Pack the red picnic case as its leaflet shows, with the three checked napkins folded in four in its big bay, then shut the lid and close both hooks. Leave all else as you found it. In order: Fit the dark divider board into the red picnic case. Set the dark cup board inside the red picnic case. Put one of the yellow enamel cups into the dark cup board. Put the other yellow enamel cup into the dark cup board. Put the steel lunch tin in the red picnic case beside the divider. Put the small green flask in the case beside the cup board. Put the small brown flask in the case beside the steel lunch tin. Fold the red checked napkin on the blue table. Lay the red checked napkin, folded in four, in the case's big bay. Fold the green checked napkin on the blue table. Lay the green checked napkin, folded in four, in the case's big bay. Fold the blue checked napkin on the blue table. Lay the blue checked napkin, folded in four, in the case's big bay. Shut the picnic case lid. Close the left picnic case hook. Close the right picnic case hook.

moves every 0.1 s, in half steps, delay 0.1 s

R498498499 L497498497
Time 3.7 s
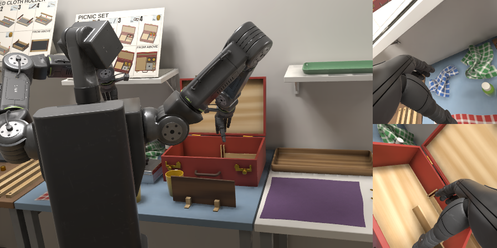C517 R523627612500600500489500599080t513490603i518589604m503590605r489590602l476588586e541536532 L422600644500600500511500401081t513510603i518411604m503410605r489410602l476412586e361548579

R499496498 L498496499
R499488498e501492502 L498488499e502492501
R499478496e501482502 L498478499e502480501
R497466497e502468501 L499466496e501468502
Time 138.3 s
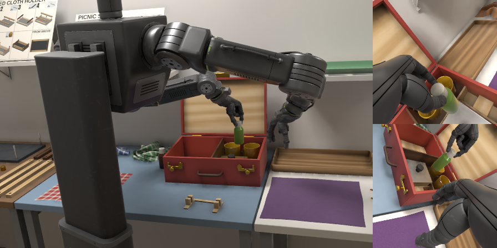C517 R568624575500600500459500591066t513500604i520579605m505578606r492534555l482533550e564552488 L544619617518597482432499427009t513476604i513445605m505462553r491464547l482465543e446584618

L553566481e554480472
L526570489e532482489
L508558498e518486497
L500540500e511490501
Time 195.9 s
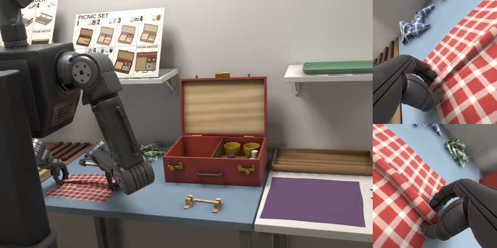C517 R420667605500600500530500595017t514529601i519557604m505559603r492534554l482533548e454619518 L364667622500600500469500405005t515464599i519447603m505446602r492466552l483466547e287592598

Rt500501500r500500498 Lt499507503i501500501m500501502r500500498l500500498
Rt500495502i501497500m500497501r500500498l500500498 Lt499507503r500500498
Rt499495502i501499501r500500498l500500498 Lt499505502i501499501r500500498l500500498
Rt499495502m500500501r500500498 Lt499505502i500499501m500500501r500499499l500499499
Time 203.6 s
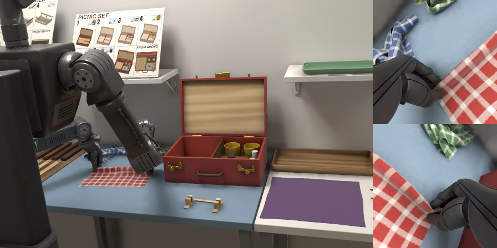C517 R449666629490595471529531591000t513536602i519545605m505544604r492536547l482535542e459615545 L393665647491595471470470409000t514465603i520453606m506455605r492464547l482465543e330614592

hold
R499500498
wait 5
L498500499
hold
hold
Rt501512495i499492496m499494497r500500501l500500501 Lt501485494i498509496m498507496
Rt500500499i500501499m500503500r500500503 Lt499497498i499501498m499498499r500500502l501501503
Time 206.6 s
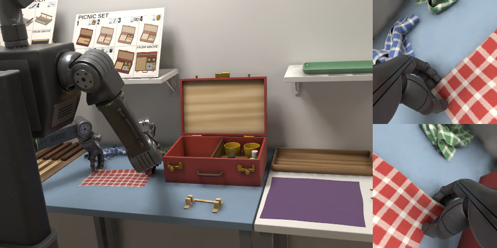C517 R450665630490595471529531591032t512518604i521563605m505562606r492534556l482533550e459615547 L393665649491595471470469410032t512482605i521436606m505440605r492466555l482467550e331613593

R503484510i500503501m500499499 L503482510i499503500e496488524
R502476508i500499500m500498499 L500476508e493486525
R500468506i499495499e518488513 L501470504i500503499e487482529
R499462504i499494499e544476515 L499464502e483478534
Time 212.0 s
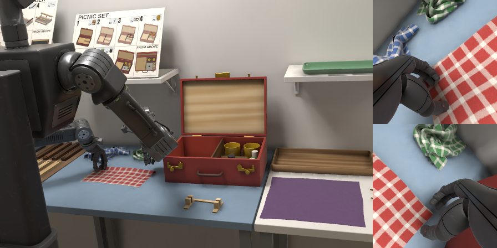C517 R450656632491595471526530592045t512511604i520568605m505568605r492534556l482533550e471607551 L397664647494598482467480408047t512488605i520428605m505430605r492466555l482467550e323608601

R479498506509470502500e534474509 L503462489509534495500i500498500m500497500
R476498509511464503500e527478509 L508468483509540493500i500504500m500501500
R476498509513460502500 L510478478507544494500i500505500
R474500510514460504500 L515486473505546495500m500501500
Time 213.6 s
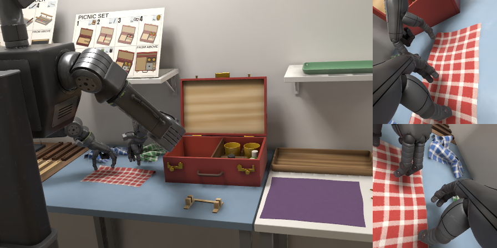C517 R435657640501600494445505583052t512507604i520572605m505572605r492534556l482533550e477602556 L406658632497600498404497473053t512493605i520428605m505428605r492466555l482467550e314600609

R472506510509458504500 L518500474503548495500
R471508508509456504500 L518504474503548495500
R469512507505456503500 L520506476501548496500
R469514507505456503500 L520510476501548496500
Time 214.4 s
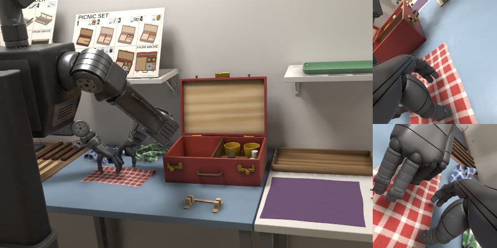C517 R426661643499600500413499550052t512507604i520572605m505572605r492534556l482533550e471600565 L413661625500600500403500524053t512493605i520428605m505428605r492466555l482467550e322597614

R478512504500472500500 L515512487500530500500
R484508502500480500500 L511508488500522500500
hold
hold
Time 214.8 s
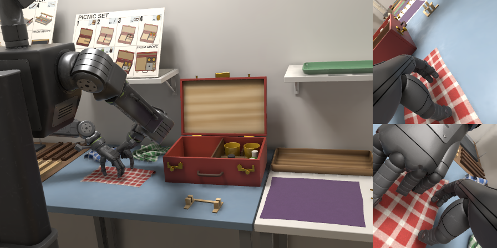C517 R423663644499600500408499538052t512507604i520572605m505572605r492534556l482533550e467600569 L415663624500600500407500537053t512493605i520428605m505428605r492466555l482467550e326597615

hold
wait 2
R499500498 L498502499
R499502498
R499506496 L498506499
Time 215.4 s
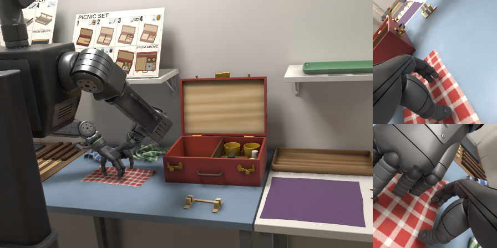C517 R423663644499600500407499538052t512507604i520572605m505572605r492534556l482533550e467600569 L415663624500600500407500538053t512493605i520428605m505428605r492466555l482467550e326597615

R498510499 L498510499
R498512499 L498514499
R498514499499500498500 L498516499501500502500
R498514499 L498516499
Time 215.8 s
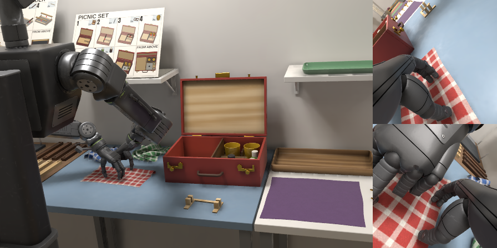C517 R423665644499600500408499538052t512507604i520572605m505572605r492534556l482533550e466600570 L415665624500600500407500538053t512493605i520428605m505428605r492466555l482467550e327598614

R498514499 L498514499
L498510499
R498506499 L498506499
hold
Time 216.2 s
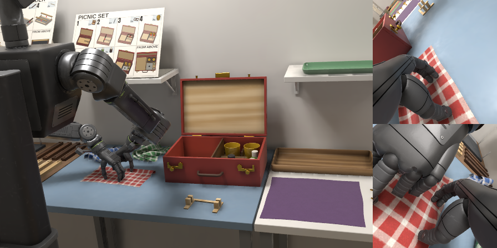C517 R423667644500600500407500538052t512507604i520572605m505572605r492534556l482533550e465601570 L414667624500600500407500538053t512493605i520428605m505428605r492466555l482467550e327598614

Lm501500500
Rm500501501
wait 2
Rt500506500i500495500m500495500 Lt500496500i500506500m500505500
hold
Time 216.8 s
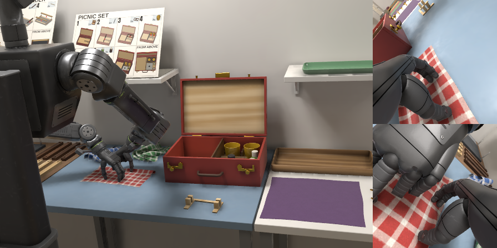C517 R423667644499600500408500538051t512507604i520571605m505571605r492534556l482533550e465601570 L414667624500600500407500538052t512493605i520428605m506428605r492466555l482467550e327598614

Rt500506500i500495500 Lm500505500
Rt500505500i500495500m500496500 Lt501496500i500505500m500505500
Rt500505500i500495500m500496500 Lt501496500i500505500m500505500
Ri500495500m500496500 Lt500496500i500505500m500505500
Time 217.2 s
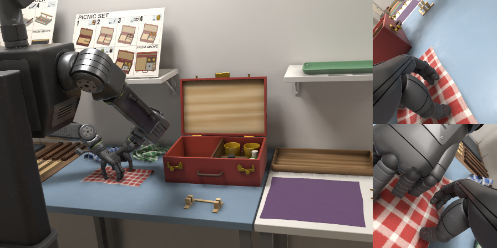C517 R422667644500600500408500538040t512513604i520565605m505565605r492534556l482533550e464601570 L414667624500600500407500538043t512490605i520434605m505435605r492466555l482467550e327598614

Rt500504500i500495500m500496500 Lt500496500i500505500m500504500
Rt500504500i500495500m500496500 Lt500496500i500504500m500504500
Rt500504500i500495500m500496500 Lt500495500i500504500m500504500
Rt500504500i500495500m500496500 Lt500495500i500504500m500504500
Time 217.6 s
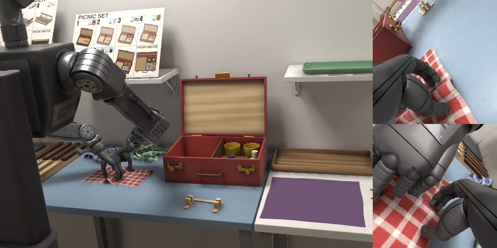C517 R422667644500600500408500538031t512516604i520560605m505560605r492534556l482533550e464601570 L414667624500600500407500538035t512486605i520438605m505440605r492466555l482467550e327598614

Rt500504500i500496500m500496500 Lt500495500i500504500m500504500
Rt500504500i500495500m500496500 Lt500495500i500504500m500504500
Rt500504500i500496500m500496500 Lt500495500i500504500m500504500
Rt500504500i500496500m500496500 Lt501494500i500504500m500504500
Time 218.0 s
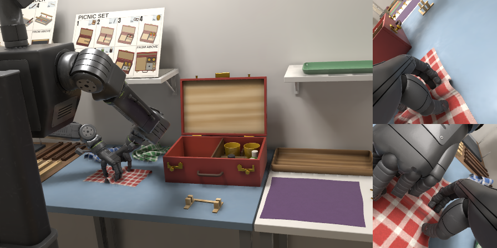C517 R422667644500600500408500538023t512519604i520555605m505555605r492534556l482533550e464601570 L414667624500600500407499538026t512482605i520443605m505445605r492466555l482467550e328598614

Rt500504500i500496500m500496500 Li500504500m500505500
Rt500504500i500496500m500496500 Lt501494499i500504500m500505500
Rt500505500i500496500m500496500 Lt500494499i500504500m500505500
Rt500505500i500496500m500496500 Lt500495500i500504500m500505500
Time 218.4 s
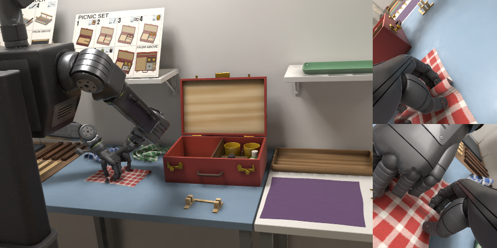C517 R423667644500600500408500538015t512523604i520551605m505550605r492534556l482533550e464601570 L414667624499600500407499538015t513476604i520448605m505450605r492466555l482467550e328598614

Rt500505500i500496500m500496500 Lt500496500i500504500m500505500
Rt500505500i500495500m500496500 Lt500496500i500503500m500505500
Rt500505500i500495500m500496500 Lt500495500i500504500m500505500
Rt500505500i500495500m500496500 Lm500505500
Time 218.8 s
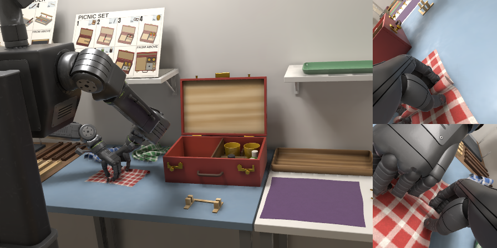C517 R423666644500600500408500538005t512527605i520545605m505546605r492534556l482533550e465601571 L414667624500600500407499538005t512472604i520453605m505456605r492466555l482467550e328598614

Rt500506500i500495500m500495500 Lt500495500i500504500m500505500
Rt500506500i500495499m500495500 Lt500494500i500504501m500505500
Rt500503499i499495498m500495500 Lt500493499i500504500m500501499
Rt501508498m500497499 L498506499t500497499i500505499
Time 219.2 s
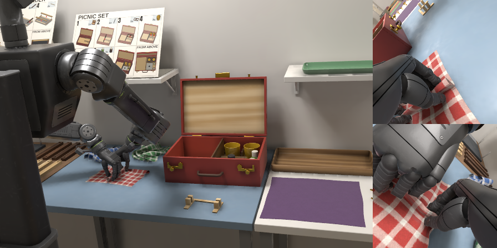C517 R422666644500600500408500538001t512529606i521542605m506542606r492534556l482533550e465601571 L414666624500600500407499538002t512472606i520456606m506458606r492466555l482467550e328598614

Rt501517494i497492497m499493496r500500498l500500498 Lt501492498i499503499m499505498
Rt502525491i496490496m498491494 Lt502484495i498506498m498509497r500500498l500500499
Rt503527489i496489495m498490494r500500497 Lt503477491i497509496m498513494l500500498
Rl501500498 Lt503474489i497511495m498513493r500500497l501500498
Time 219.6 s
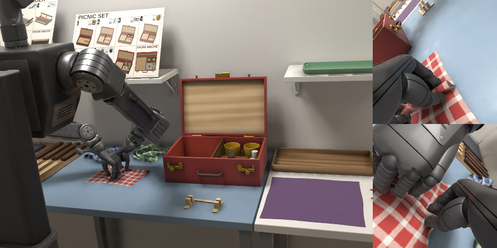C517 R422666644500600500408500538000t511529605i518541605m503542605r492534554l482533548e464601570 L414666624500600500407499538000t512471605i520458605m504459606r492466554l482467549e328598614

Rr500500498 Lm499512493l501500498
Rr500500498l501500498 Lr500500498l501500498
Rr500500498l500500498 Li497509496r500500498l500500498
Rr500500498 Lr500500498l500500498
Rr500500498l500500498 Lr500500498l500500498
Rr500500498 Lr500500498
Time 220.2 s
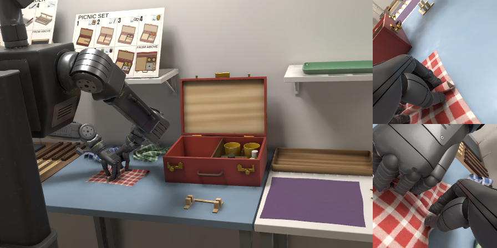C517 R422666644500600500408500538000t512529605i517541605m507541605r492533550l482533545e465601571 L414666624500600500407499538000t512471605i520458605m506459606r492466550l482467545e327598614

Rr500501498l500501498 Lr500500498l500499498
Lr500499498
hold
Rr500501499l500501499 Ll500499499
Lr499499499
R501502498 L499504498
R501498498r499501499 L499498498l500499500
R501484498 L499486498r500499499
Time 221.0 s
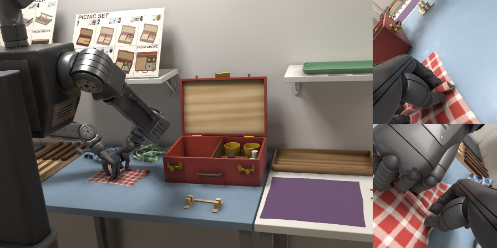C517 R422666644500600500407500538000t512529605i517541605m507541605r492535547l482535543e465601570 L414666624499600500407499538000t512471605i520458605m506459606r491465547l482465543e327598614

R501468498 L499468498
R501448498 L499448496r500499500
R499434498 L499434496e484472523
R499426496 L498426494
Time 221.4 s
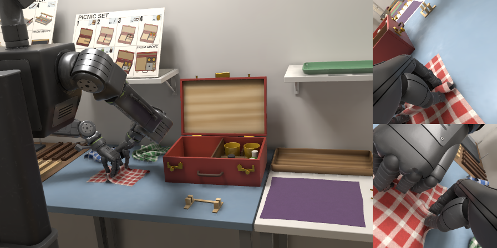C517 R423660644500600500408500538000t512529605i516541605m507541605r491536547l482535542e468599570 L414660624499600500407499538000t512471605i520459605m506459606r491464547l482465543e325596616

R499422496 L499422496
R498420494500498500500 L498420494
R498420492 L500420492
R497422488500496500500 L498420486500498500500
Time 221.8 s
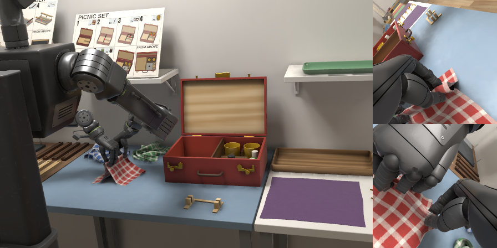C517 R423648644500600500407500538000t512529605i516541605m507541605r491536547l482535542e472597569 L414648624500600500407499538000t512471605i520459605m506459606r491464547l482465543e323591619

R496422485e526474505 L499422482
R495422481500496500500 L498422480500496500500
R494422479500496500500 L499422475500494500500
R491424476500494500500 L498424471500494500500
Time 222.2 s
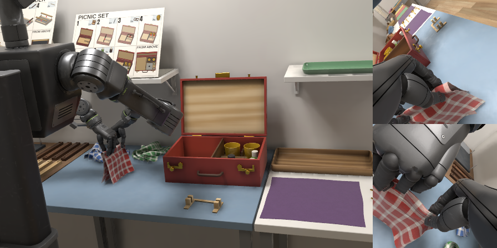C517 R422637642500600500407500536000t512529605i516541605m507541605r491536547l482535542e477593569 L414636621500600501407499536000t512471605i520459605m506459606r491464547l482465543e320587621

R490424474500494500500e524472504 L500426469500494500500
R490426472498492501500e529464506 L499426467500494500500
R491426469e534454509 L499426467500494500500
R489426470498492501500e536448511 L499426467500494500500
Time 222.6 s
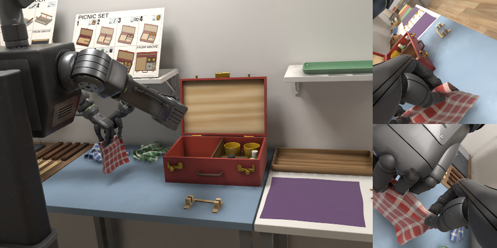C517 R420625638500600500406500533000t512529605i516541605m507541605r491536547l482535542e481588569 L414625617500600501405499533000t512471605i520459605m506459606r491464547l482465543e319584623

R489426470e534448509 L499426467498494501500
R489428470501492502500e530450510 L499430467498494499500
R490434472e526450509 L500434469498494499500
R492444477501494502500e521456509 L499446473
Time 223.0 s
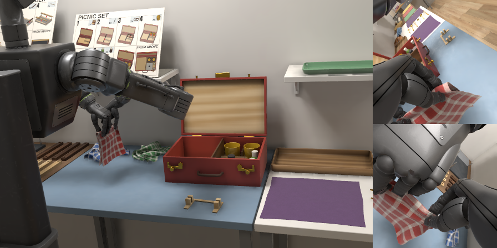C517 R419614633500600500404500529000t512529605i516541605m507541605r491536547l482535542e487580570 L414614612500600500404500530000t512471605i520459605m506459606r491464547l482465543e319581625

R493458483 L499458482500496500500
R497474488 L499474488
R498486492
hold
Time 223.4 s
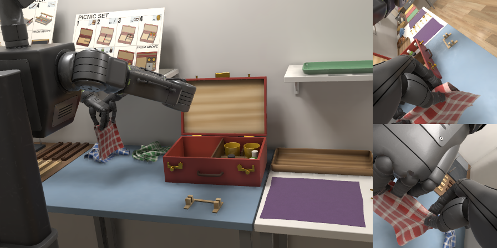C517 R418609631500600500404499528000t512529605i516541605m507541605r491536547l482535542e489576571 L414609610500600500404500528000t512471605i520459605m506459606r491464547l482465543e320579626

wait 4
R498498499
hold
hold
B501497500
B506488500
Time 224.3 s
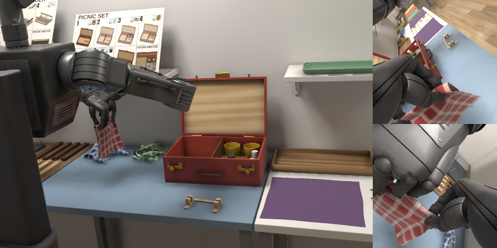C517 R418609631499600500404499528000t512529605i516541605m507541605r491536547l482535542e489576571 L414609610500600500404500528000t512471605i520459605m506459606r491464547l482465543e321579626

R499500498 B512475499
L508500498 B518461499
B523451498
B526445498
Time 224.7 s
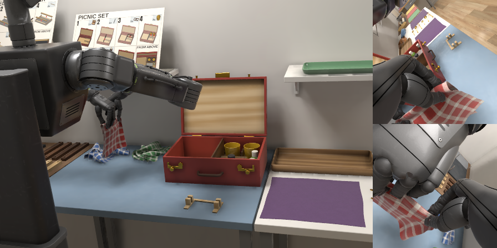C517 R430609633500600500404500528000t512529605i516541605m507541605r491536547l482535542e504576573 L426608611500600500404500528000t512471605i520459605m506459606r491464547l482465543e337579628

B527443498
B526444499
B524450499
B519458498
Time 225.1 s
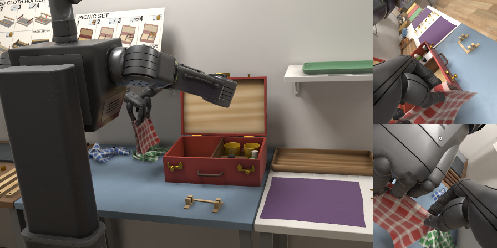C517 R457609636499600500404499529000t512529605i516541605m507541605r491536547l482535542e529576576 L453609615500600500404500528000t512471605i520459605m506459606r491464547l482465543e362579632

B514470498
B508483499
hold
hold
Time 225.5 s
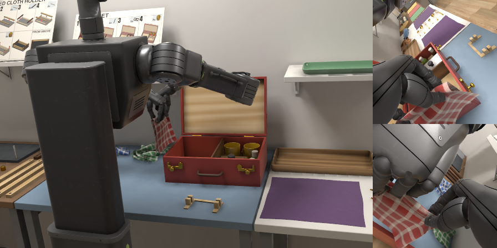C517 R470609638499600500404499529000t512529605i516541605m507541605r491536547l482535542e539576577 L466609616499600500404499529000t512471605i520459605m506459606r491464547l482465543e371579633

hold
hold
hold
hold
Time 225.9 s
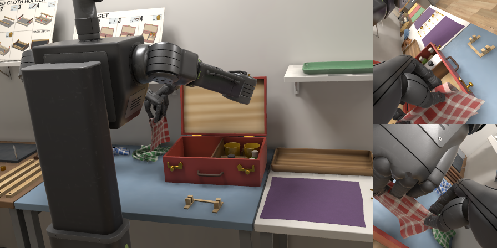C517 R468609638500600500404500529000t512529605i516541605m507541605r491536547l482535542e539576577 L464608616500600500404500529000t512471605i520459605m506459606r491464547l482465543e371579633

hold
hold
hold
hold
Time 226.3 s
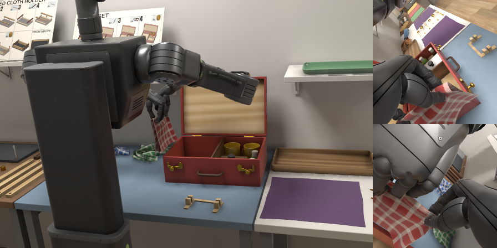C517 R469609638499600500404499529000t512529605i516541605m507541605r491536547l482535542e539576577 L465609616500600500404500529000t512471605i520459605m506459606r491464547l482465543e371579634

hold
hold
hold
hold
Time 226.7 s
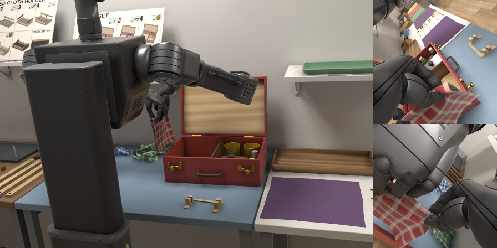C517 R469609638499600500404499529000t512529605i516541605m507541605r491536547l482535542e539576577 L465609616500600500404500529000t512471605i520459605m506459606r491464547l482465543e371579634

hold
hold
hold
hold
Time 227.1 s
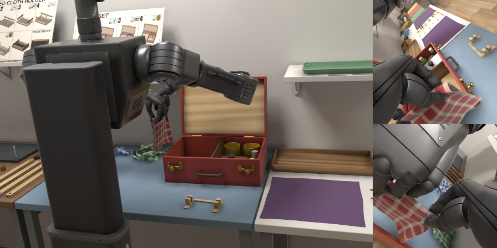C517 R469609638499600500404499529000t512529605i516541605m507541605r491536547l482535542e539576577 L465609616500600500404500529000t512471605i520459605m506459606r491464547l482465543e371579634

hold
hold
hold
hold
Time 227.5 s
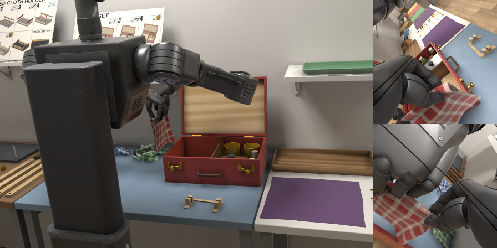C517 R469609638499600500404499529000t512529605i516541605m507541605r491536547l482535542e539576577 L465609616500600500404500529000t512471605i520459605m506459606r491464547l482465543e371579634

hold
hold
hold
hold
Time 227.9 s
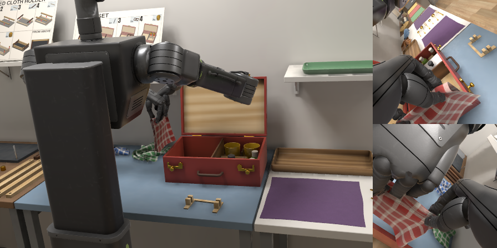C517 R469609638499600500404499529000t512529605i516541605m507541605r491536547l482535542e539576577 L465609616500600500404500529000t512471605i520459605m506459606r491464547l482465543e371579634

hold
hold
hold
hold
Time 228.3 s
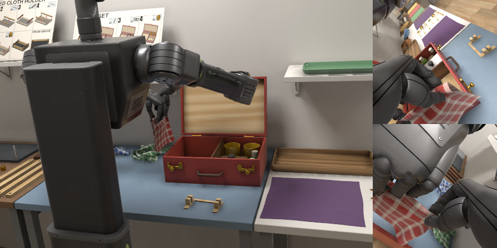C517 R469609638499600500404499529000t512529605i516541605m507541605r491536547l482535542e539576577 L465609616500600500404500529000t512471605i520459605m506459606r491464547l482465543e371579634

L499498498
R504498499 L504498499
R510498499 L510498499
R525500499 L523500500
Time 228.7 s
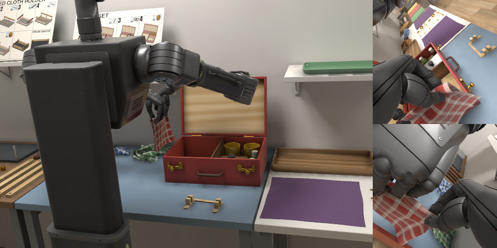C517 R469609638499600500404499529000t512529605i516541605m507541605r491536547l482535542e539576577 L465608616500600500404500529000t512471605i520459605m506459606r491464547l482465543e372579634

R537500500 L537500500
R551500502 L551500502
R559500504 L559500504
R564500505 L564500505
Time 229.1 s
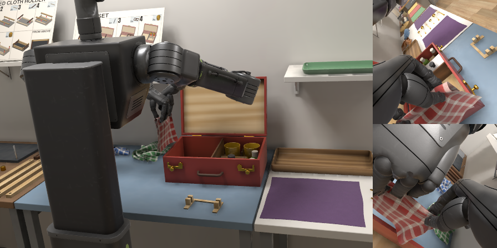C517 R475609638499600500404499529000t512529605i516541605m507541605r491536547l482535542e541575574 L471609616500600500404500529000t512471605i520459605m506459606r491464547l482465543e378579634

R566500504e524478481 L566500504
R566500504e524472483 L568500504
R568500504499498498500e524472483 L568500504
R568500504 L565500502
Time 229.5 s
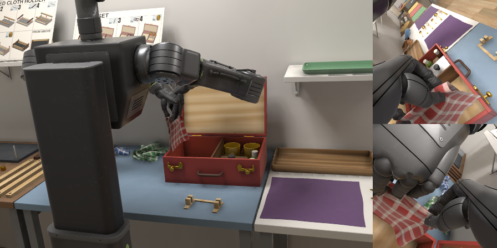C517 R487609639499600500404499529000t512529605i516541605m507541605r491536547l482535542e545572570 L483609618500600500404500529000t512471605i520458605m506459606r491464547l482465543e389579634

R566500504 L566500504
R566500504 L566500504
R566500504e515480485 L566500504
R565500502e515476487 L566500504501498498500
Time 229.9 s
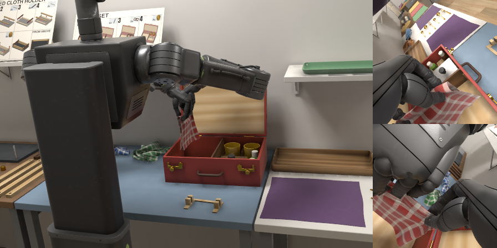C517 R497610640500600500404500528000t512529605i516541605m507541605r491536547l482535542e548570568 L493609618499600500404499529000t512471605i520458605m506459606r491464547l482465543e399578633

R566500504e514476490 L564502505
R563506503 L563506503
R563512503 L561512501
R556524499 L556524499
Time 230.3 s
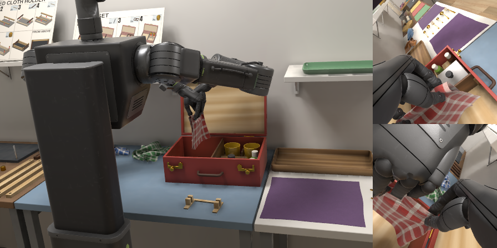C517 R506610641500600500404500528000t512529605i516541605m507541605r491536547l482535542e550567566 L502610619500600500404500528000t512471605i520458605m506459606r491464547l482465543e408577631

R549536497 L549536497e547494483
R540548493 L538548495e538490487
R531554493 L529554494e531488491
R525558493 L523558493e526492490
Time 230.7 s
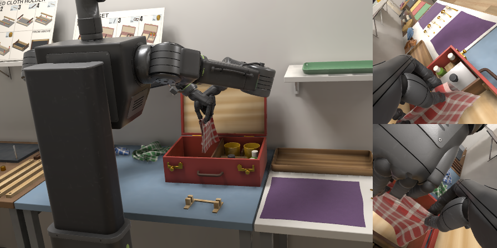C517 R514616641500600500404500528000t512529605i516541605m507541605r491536547l482535542e550569564 L510616619500600500404500528000t512471605i520458605m506459606r491464547l482465543e415576628

R521562492 L521562492e525502485
R519562493 L519562493
R516564491 L517564493500500500500
R509564495 L509562495501500502500
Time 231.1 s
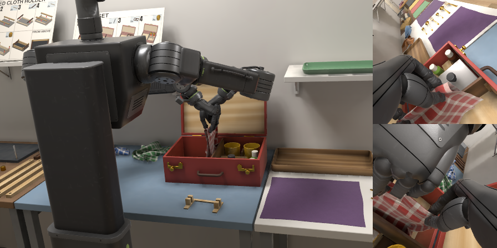C517 R518625640500600500404500528000t512529605i516541605m507541605r491536547l482535542e549572563 L514625618500600500404500528000t512471605i520458605m506459606r491464547l482465543e418577626

R499564498 L498562499
R484560502 L484560502502500506500
R473558506 L473558506502500506500
R463554508 L464556506502500508500
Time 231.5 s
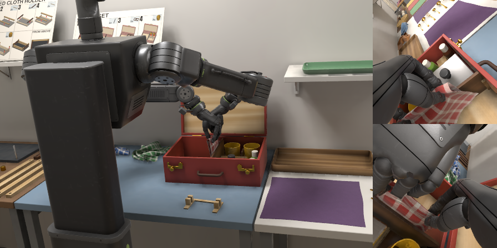C517 R518635640500600500404500528000t512529605i516541605m507541605r491536547l482535542e546577564 L514635618498600500404498528000t512471605i520458605m506459606r491464547l482465543e419581623

R457552510 L459552510504500507500
R455548511 L455550511505500509500
R453548511 L453550511503500510500
R451548510 L453548511503500510500
